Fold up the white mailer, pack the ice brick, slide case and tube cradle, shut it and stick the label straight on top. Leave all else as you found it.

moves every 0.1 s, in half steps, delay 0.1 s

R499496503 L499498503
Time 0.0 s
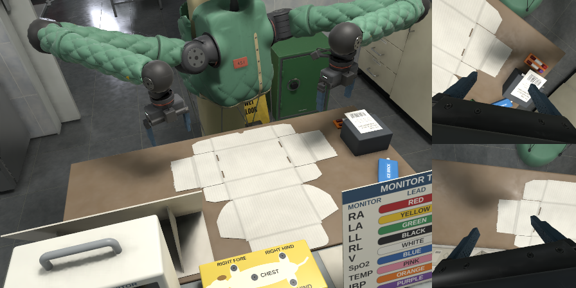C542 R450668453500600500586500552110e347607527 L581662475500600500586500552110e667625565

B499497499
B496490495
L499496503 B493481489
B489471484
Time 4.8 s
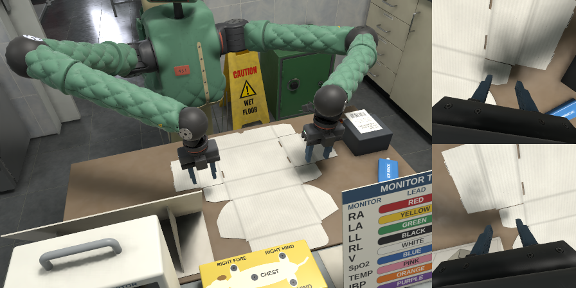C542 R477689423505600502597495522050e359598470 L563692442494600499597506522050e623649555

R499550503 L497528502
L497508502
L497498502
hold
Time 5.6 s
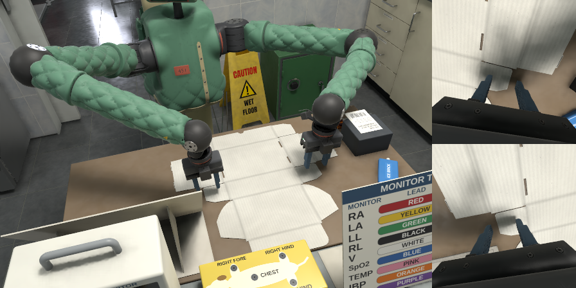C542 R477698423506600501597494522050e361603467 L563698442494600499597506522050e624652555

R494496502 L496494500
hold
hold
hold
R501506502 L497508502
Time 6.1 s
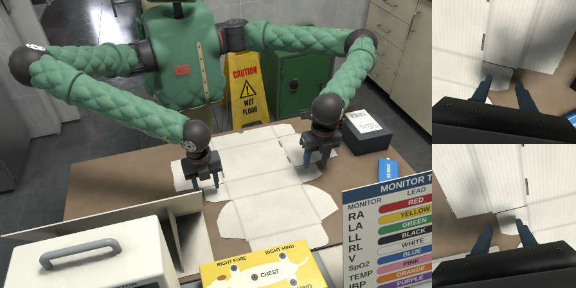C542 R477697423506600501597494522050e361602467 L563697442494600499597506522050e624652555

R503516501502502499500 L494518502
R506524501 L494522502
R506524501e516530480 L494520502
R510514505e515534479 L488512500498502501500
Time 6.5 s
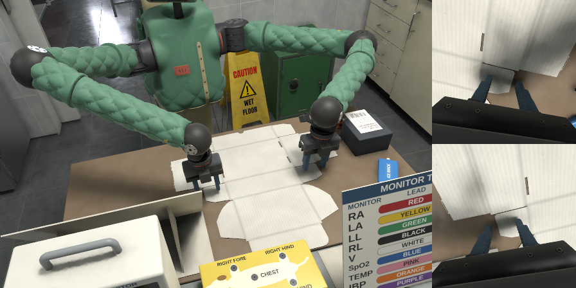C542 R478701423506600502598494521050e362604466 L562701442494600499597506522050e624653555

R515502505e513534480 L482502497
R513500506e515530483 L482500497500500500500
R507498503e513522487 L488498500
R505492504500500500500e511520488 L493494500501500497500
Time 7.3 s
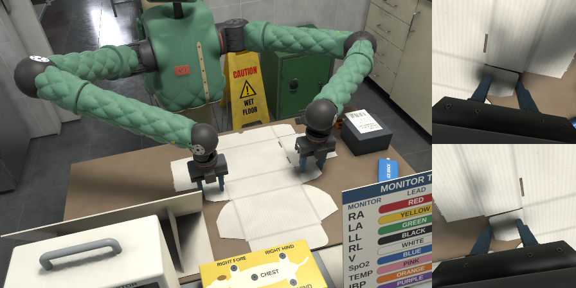C542 R480700423502600501598498521051e363611462 L560700441499600500598501522051e622651552

R512470504498500511500e522550474 L483470499501502490500
R515470505498500511500e521562470 L479468497502500489500
R510480505e518552476 L479472497502500489500
R506492506500500500500e515530486 L485482498
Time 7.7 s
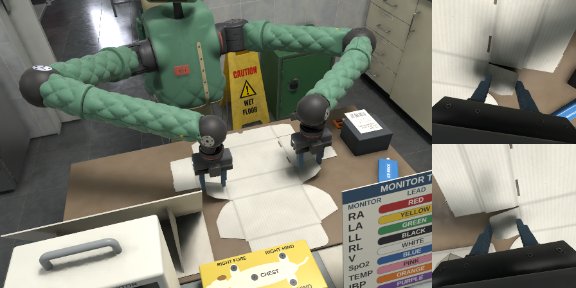C542 R482694424493600499597508521051e365619459 L558694441507600501597492521051e618646548

hold
L494498502
hold
R500492504 L497500502
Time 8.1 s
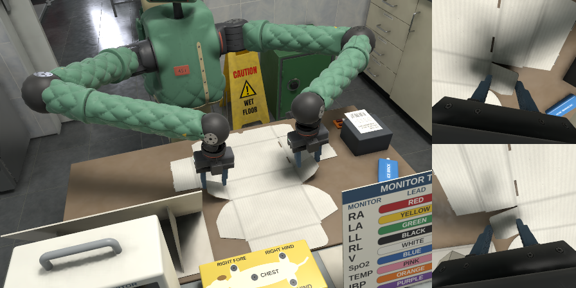C542 R482694424492600499597508521051e365619458 L557693440510600502597490521051e618645547

R487468509501498490500e484476512 L505502504497500514500
R463440517504498483500e450468525 L513504506496500527500
R432430534503500486500 L523508509493498530500
R406442550502500492500 L520514509494500528500
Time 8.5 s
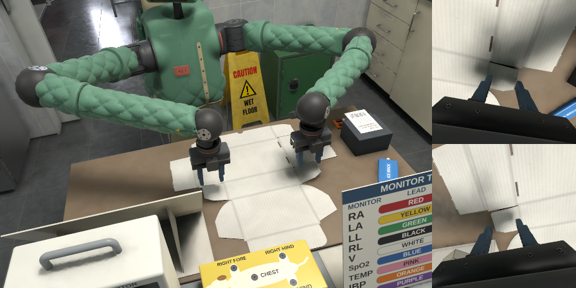C542 R479689425498600499598503522050e360614462 L558694441501600500598499521050e620648550

R396456557e399502539 L509524503496500519500
R390460558e398510541 L500532500498500511500
R387462561e400512548 L497524499499500506500
R390462561e402516551
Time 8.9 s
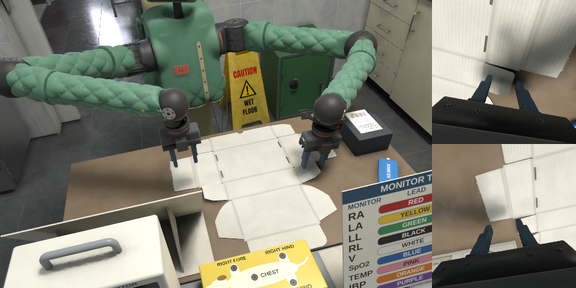C542 R459678436502600500598499522050e336613472 L561699442487599497597514521050e625655556

R391462563e406520553
R389460564e405524559
R390460561e408530561
R390462561e412538563
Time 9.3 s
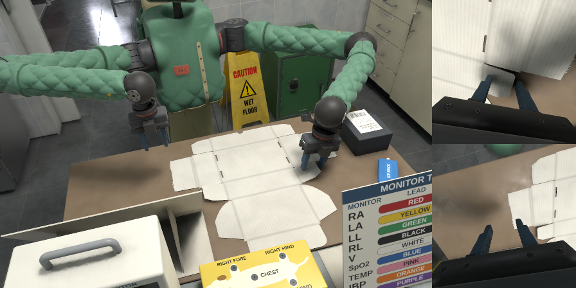C542 R436671448502600500598498522050e313616485 L560700442486599497597515521050e625656556

R390462561e414544567
R392462562e420548568
R392460562e426550569
R397462559e434556564
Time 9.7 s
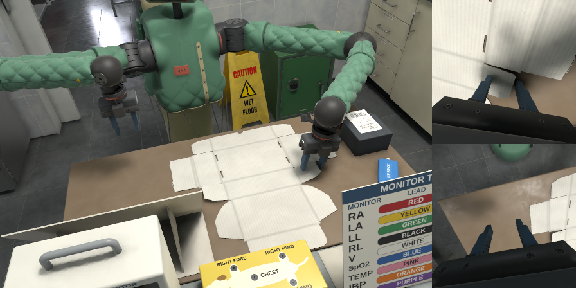C542 R413664461502600500598498522050e293626500 L560700441486599497597515521050e625656556

R437474538
R476490515
L503500501
hold
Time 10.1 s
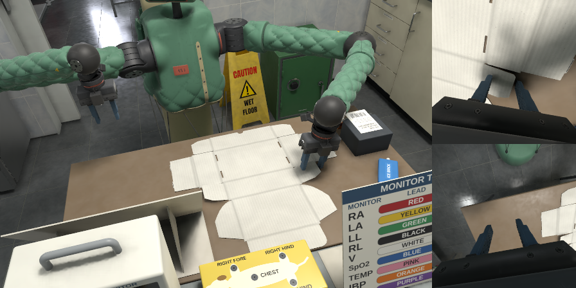C542 R399659468502600500598498522050e283634510 L560700442486599497597515521050e625656556

hold
hold
R502494506 L500494504
R504494507 L502494506
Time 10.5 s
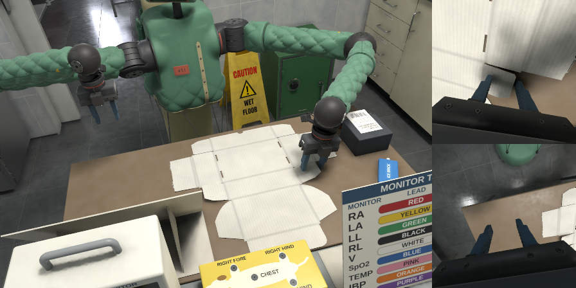C542 R399659468501600500598499522050e283634510 L560700441486599497597515521050e625656556

L503496505
hold
hold
hold
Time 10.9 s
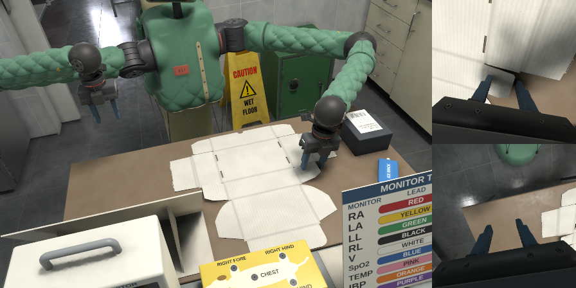C542 R399659469501600500598499522050e283634510 L560700442486599497597515521050e625656556

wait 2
R499496503
hold
R498496501
R497496502500502500500
R496496500499502498500
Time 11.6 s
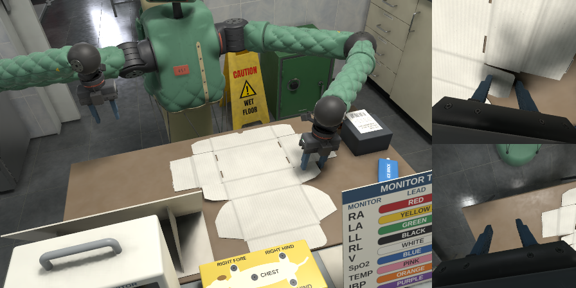C542 R399658469501600500598499521050e283634511 L560700442486599497597515521050e625656556

R496496500499502498500
R494494499499502498500e499494503
R493494500e500490504
R493494500499504498500e499492506
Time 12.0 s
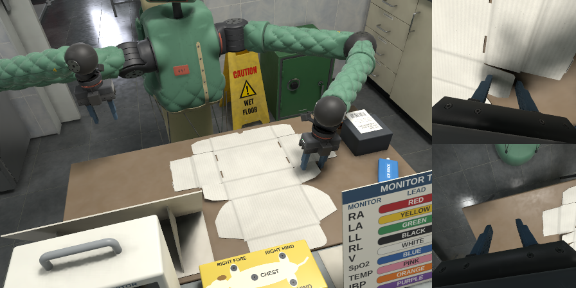C542 R397658468502600500598498520050e282634512 L560700442486599497597515521050e625656556

R492496498
R491496497499504498500
R491494497499504498500
R489494498501504497500e497496507
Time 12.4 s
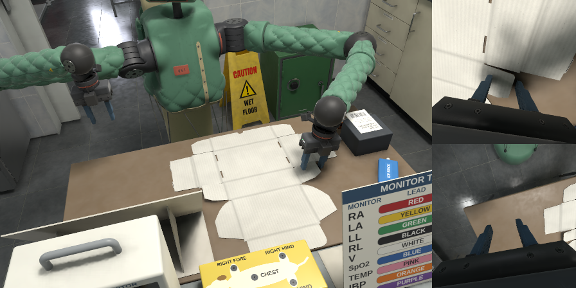C542 R395658467504600499598497518050e281635514 L560700442486599497597515521050e625656556

R489494498500504496500e495496510
R489494498498504497500e493496512
R486496497498504497500e497498509
R485496495501504497500
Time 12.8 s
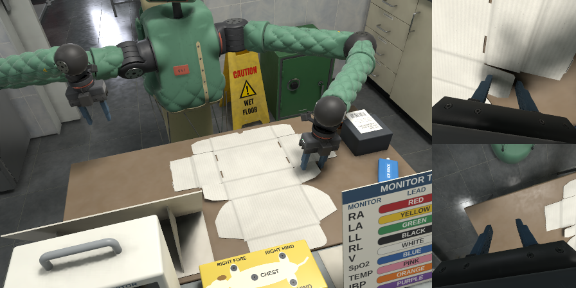C542 R393657466506600499599494515050e279635517 L560700442486599497597515521050e625656556

R485496495500504496500
R485494495500506496500e494504509
R485494495500506496500e493500512
R485496495500504496500e495500510
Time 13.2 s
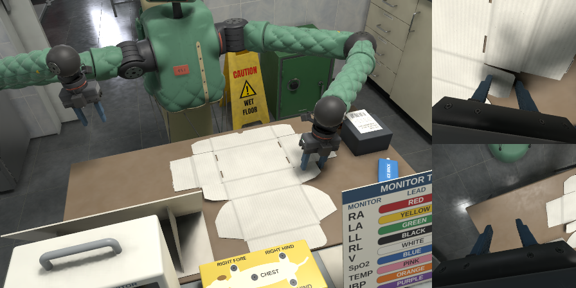C542 R389657464509600499599491511050e277638520 L560700442486599497597515521050e625656556

R485498495500504496500e495506508
R484496494498506494500e493506512
R484496494498506494500e493506512
R484496494498506494500e493506512
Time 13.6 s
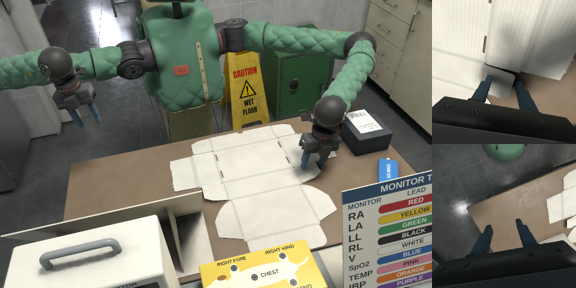C542 R385657462514599498599486507050e274641524 L560700442486599497597515521050e625656556

R484498494500506493500e495510508
R484498494500504493500e494510509
R484500494500504493500e495510508
R487500494500504493500e494510509
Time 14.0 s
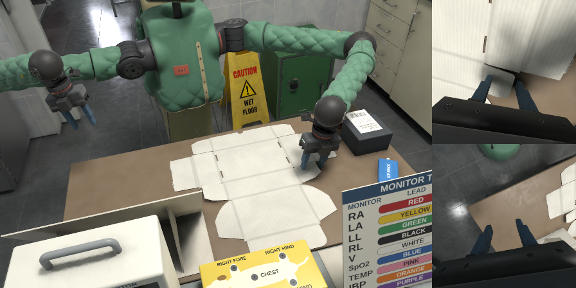C542 R382657461518598497598482504050e272644526 L560700442486599497597515521050e625656556

R487500494500506493500e495510508
R487500491499506491500e495512508
R487502491499504491500e495512508
R490502492499504491500e498512504
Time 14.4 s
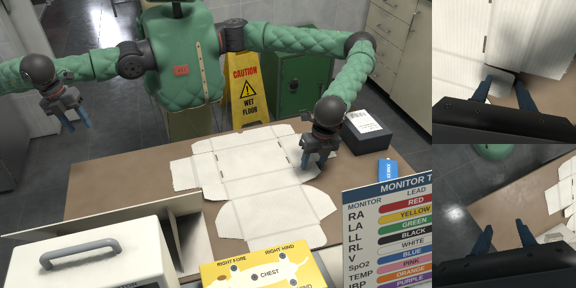C542 R379658458524597497597476500050e270649529 L560700442486599497597515521050e625656556

R490502492499504491500e499512503
R492504491499504491500e498514504
R494504490499502491500
R495502489499502491500
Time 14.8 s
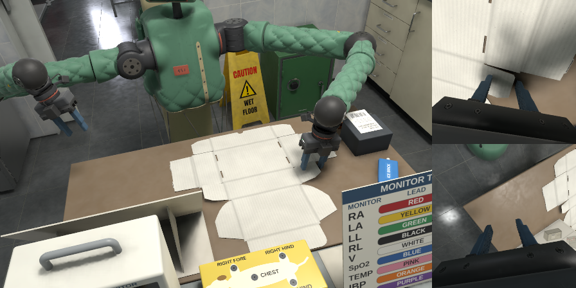C542 R377659456531595495595469498050e269656530 L560700442486599497597515521050e625656556

R498504489501502490500
R498504489501502490500
R501504490501502490500
R502504489499500491500
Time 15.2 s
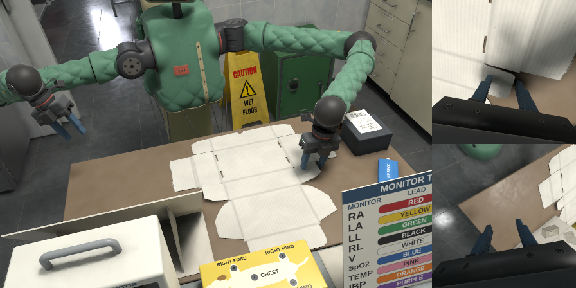C542 R376661453537593496593463496050e269661530 L560700442486599497597515521050e625656556

R505504490499500491500e505512492 Le493504493
R507504488499500491500e506520487
R510502486500500488500e508524483
R515504483500500488500e509526480
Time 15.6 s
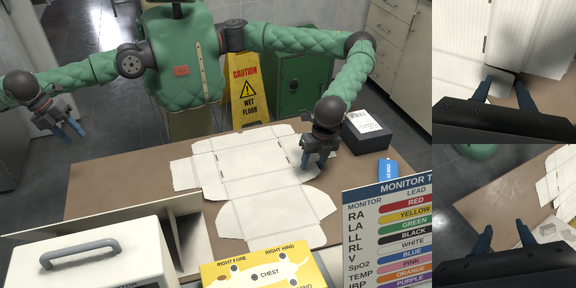C542 R378662450544590495590456496050e270669527 L560700442486599497597515521050e625655556

R516510485501498490500e506520484
R516504488499498491500e507506486
R517502489499498491500e507502486
R519500488499498491500e508508483
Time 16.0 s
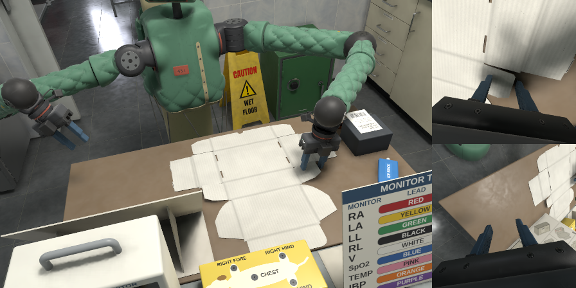C542 R381663446549587496587451497050e271672525 L560700442486599497597515521050e625656556

R522500486499498491500e515526471
R526498485499498491500e523540459
R529498486497496492500e523540459
R529496486498496494500e523532459
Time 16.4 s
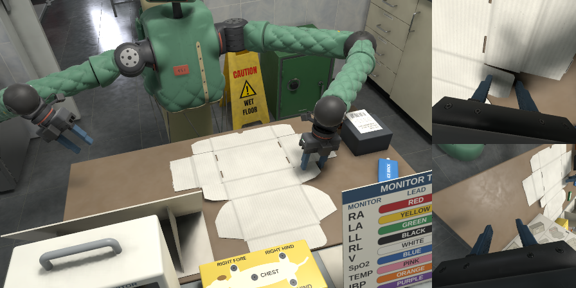C542 R386664442555584497584445499050e273672522 L560700442486599497597515521050e625656557

R530496488498496494500e523528462
R535494487498496494500e527524457
R535492487498496494500e525520461
R537492488498496494500e529518456
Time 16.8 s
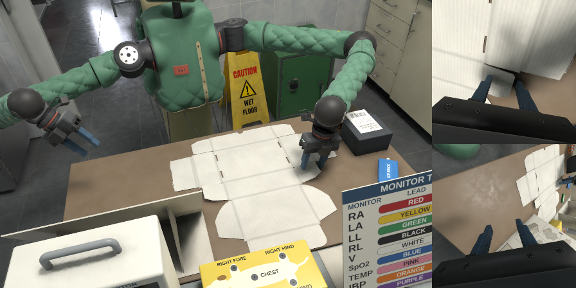C542 R392664439558581498581442502050e276676516 L560700442486599497597515521050e625655557

R537490488498496494500e526514459
R538490490497494495500e528510458
R540490489498494497500e528506458
R543494494499494498500e530506457
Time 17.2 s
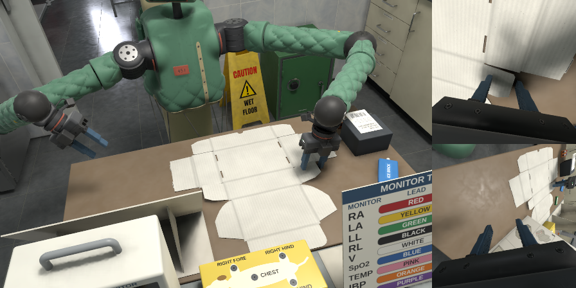C542 R401662436561579500579439506050e282677507 L560700442486599497597515521050e625655557

R552502500501494502500e535506451
R558510508503494505500e539502449
R562512512504494507500e546504442
R561512513505494508500e544500446
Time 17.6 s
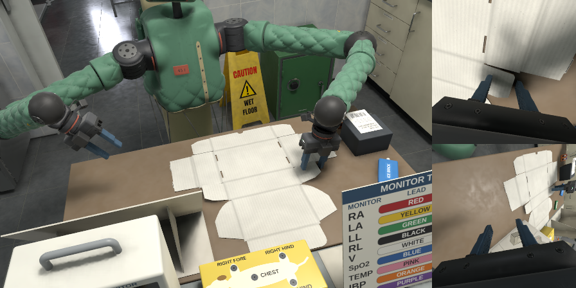C542 R411664436560580503580440508050e286677501 L560700442486599497597515521050e625655557

R561512513505492508500e545496445
R558506513504492509500e545490448
R555508515502494511500e545490452
R554504518502494511500e544484453
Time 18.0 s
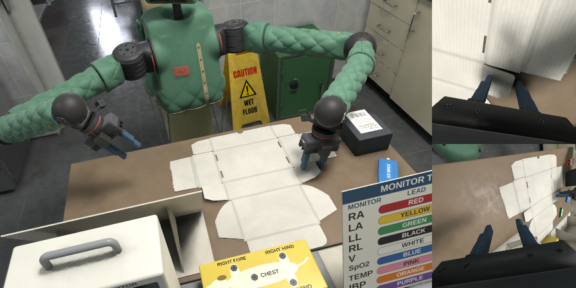C542 R425667438553584509584446511050e296674489 L560700442486599497597515521050e625655557

R552506519500494512500e543480456
R551508517500494512500e546482456
R549500516499494510500e545474459
R545506519500496512500e541472464 Le495510492
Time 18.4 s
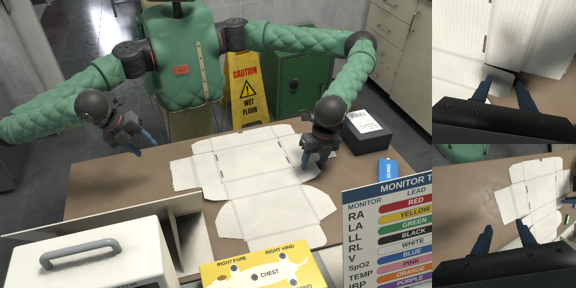C542 R435668441546588512587452514050e302670483 L561699442486599497597515521050e625655557

R541506519499496513500e543476463
R541498516497496514500
R537500517497496514500e540470470
R534504516499496513500e539462472
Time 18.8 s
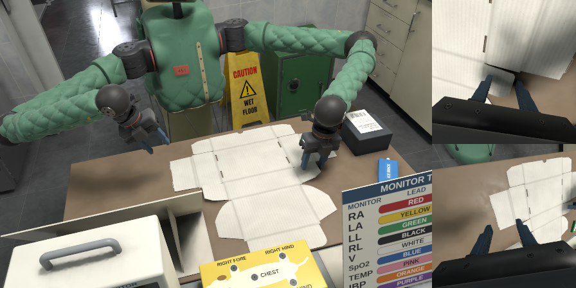C542 R443670444537592512591461517050e310664476 L560700442486599497597515521050e625655557

R530500514498498511500e536464475
R529500515496498512500e540468474
R526498514496498512500e535466477
R523504514496498512500e535470480
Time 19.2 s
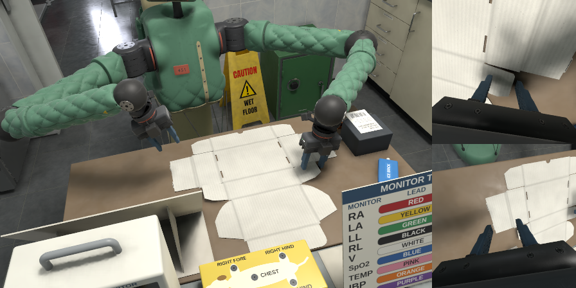C542 R450672447527596511594471520050e318654471 L561700442486599497597515521050e625655557

R522500512496498512500e533468481
R519500511496498512500e534466483
R516500511496500512500e532470484
R514498510496500512500e531472485
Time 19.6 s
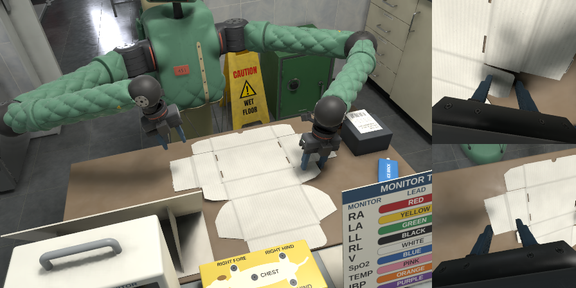C542 R454672449520598509595479521050e322648469 L561700442486599497597515521050e625655557

R513500509497500509500e530472488
R513498509497500509500e528472489
R507498507497500509500e525474491
R507498507495500508500e525478491
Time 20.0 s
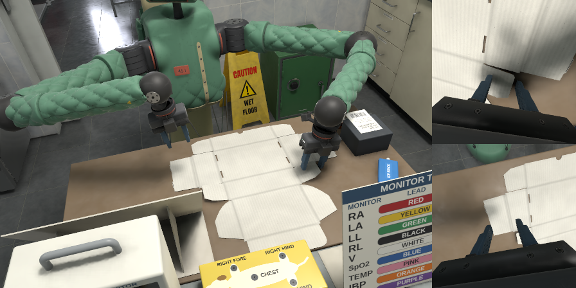C542 R456673450512599506597487522050e327641467 L561700442486599497597515521050e625655557

R506498506495500508500e523478492
R506498506495500508500e523480492
R505496504495500508500e523482492
R503498505497500507500
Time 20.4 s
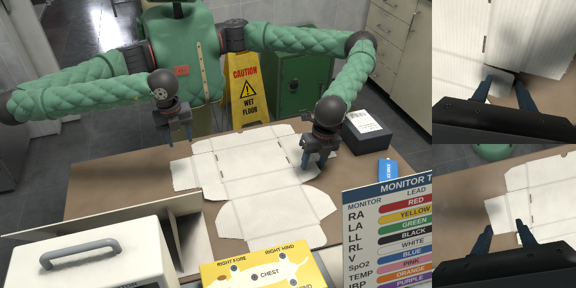C542 R458673451507600503597493522050e330635467 L561700442486599497597515521050e625655557

R503498505497502507500e519486493
R502498503496502505500
R502496503498500504500e514488496
R499498503499500503500e517490496
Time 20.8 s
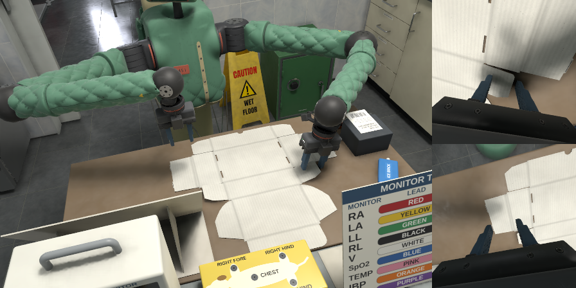C542 R458673451502600501598497521050e332632466 L561700442486599497597515521050e625655557

R499496503498500504500
hold
hold
hold
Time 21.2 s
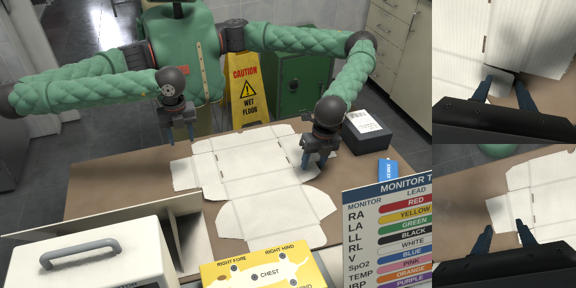C542 R458673452500600500598500521050e333629467 L561700442486599497597515521050e625655557

hold
hold
R501498502
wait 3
R525524458501500497500
R552550414502500492500e554530465
R567566393502502489500e565538461
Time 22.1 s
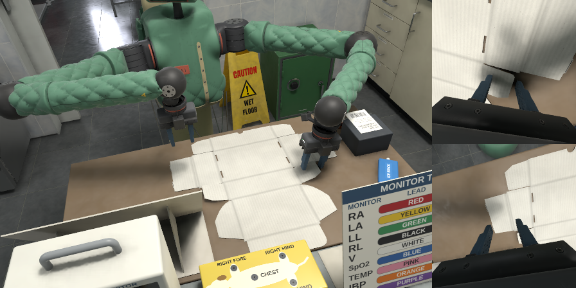C542 R462676446502600501598498522050e338632463 L561700442486599497597515521050e625655557

R563562398501502490500e564538463
R552564414501500490500
R540564436500500488500
R525566465499500491500
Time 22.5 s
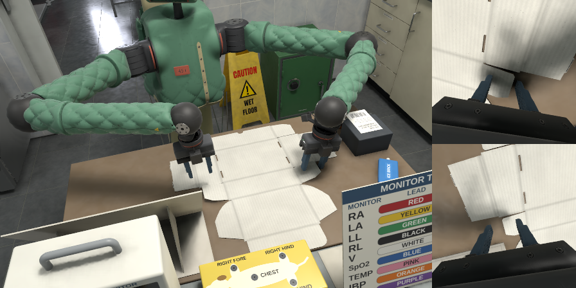C542 R473688428508600503597492521050e347638459 L561700442486599497597515521050e625655557

R511562488500500493500
R504536500
R498512501
hold
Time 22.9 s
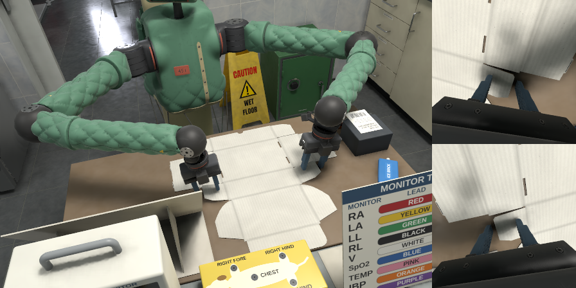C542 R477701423512599504597487521050e348645457 L561700442486599497597515521050e625655557

R499498503499500498500
hold
hold
R509498503e517500494 L488504496
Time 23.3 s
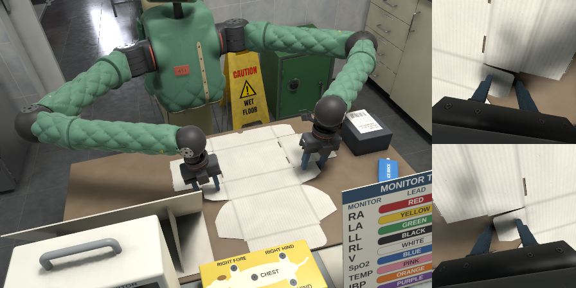C542 R477701423513599503597486521050e348646457 L561700442486599497597515521050e625655557

R518500505e525500491 L480508491
R515496505 L482502495
R507488503 L492490498
R508476505498500501500 L488480500501500497500
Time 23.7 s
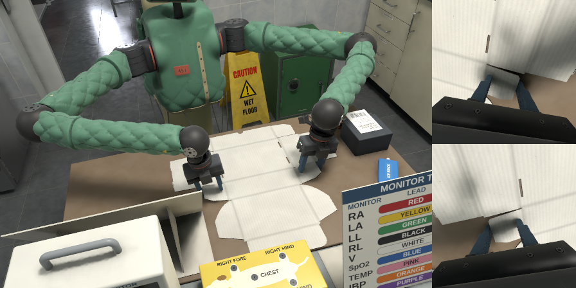C542 R479701423513599503597487521051e350645456 L559701441486599497597514521051e624655555

R510470505499500503500 L486474500500500496500
R516466506499500506500 L482468497501500494500
R521466508499500506500 L477468498501500494500
R529470508 L472468497
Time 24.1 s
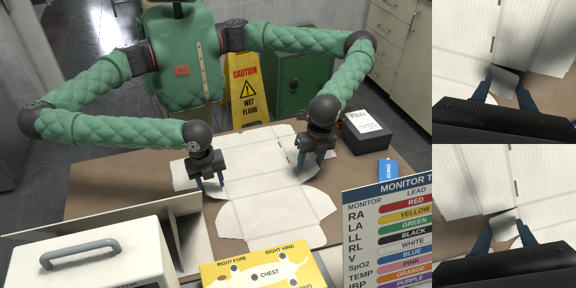C542 R481695424509600502597491521051e355640455 L556696440490599498597510522051e622651552

R533476507 L466472496
R543474511501500494500e541494490 L454470491499502506500
R552472514501500487500 L444470491498500511500
R555476515503500479500 L441476490496500519500
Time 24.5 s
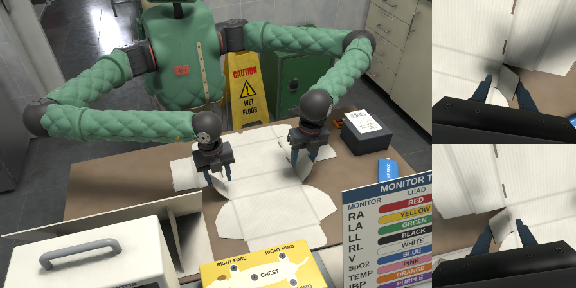C542 R488691425509600502597490521051e360638454 L550691439490599498597510521050e619650549

R554488513504500473500 L444486491495500525500e491526482
R548500512506500472500 L451500491494500528500e496532491
R543510511507500470500 L455508493493500530500
R534518509507500470500e490550495 L463520495493500530500
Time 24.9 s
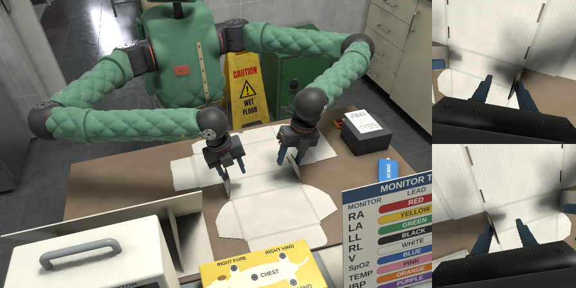C542 R500689428528596506594471520050e361645453 L538689436472596494593529520050e619655547

R529522508506500472500e488548496 L468524494494500528500
R523530507505500475500 L475530497495500525500
R518536505503500479500 L480534499496500519500
R509522503501500487500 L490520499496500512500
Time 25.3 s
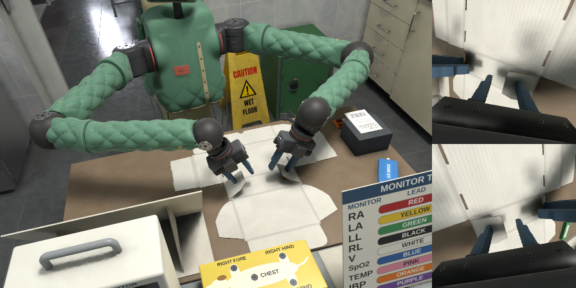C542 R506695429545589510587453518050e358654453 L532695435454588490586547519050e620664549

R499504503501500497500 L497504502499500503500
R489476502497500514500 L508478505503500486500
R477456498494500528500 L521458508506500472500
R458450494492500536500 L540448510507500462500
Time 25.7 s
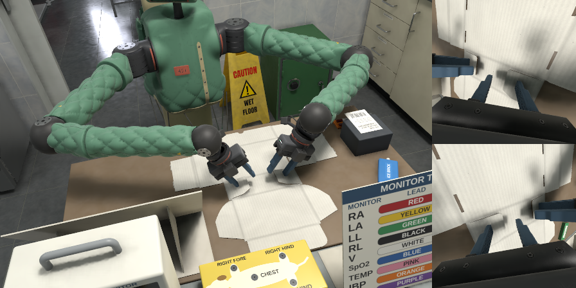C542 R506696429545589510587454519050e358653453 L532696435454589490586547519050e620664548

R442462495492500539500e521442503 L555462519508500461500
R429480515493500540500e513446506 L556480543508500461500
R422494541492500539500e497456509 L553496568508500461500
R416508558494500528500e470480512 L552510588506500472500
